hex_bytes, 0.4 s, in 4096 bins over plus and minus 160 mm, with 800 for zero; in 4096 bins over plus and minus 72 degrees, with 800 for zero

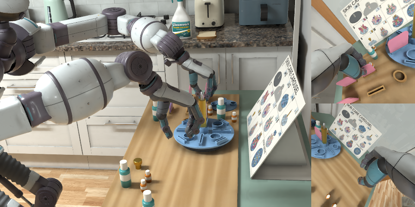R 18 608 1095, -1 100 0, 99 1 14, 38, tips 21 29 153, 34 87 155, 9 87 155. L 137 739 1612, 7 100 0, -98 7 18, 0, tips 22 -48 153, 34 -67 155, 9 -68 154. Base. Camera 821, -4 42 90, 100 8 0

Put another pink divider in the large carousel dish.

800800800800800800AEE8008008008008008008008008008077F2711800800800FFF800800800800800800800800800800800800
